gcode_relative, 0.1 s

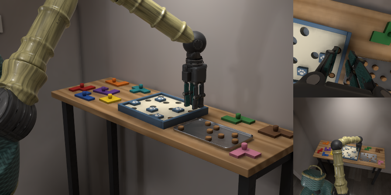R 764 -374 63, 0 -1 -100, -20 -98 1, 32. Base. Camera -530 -1276 597, 71 63 -31, 66 -75 -1

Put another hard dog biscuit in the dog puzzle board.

G91 G1 X-8.3 Y-19.7 Z0.1
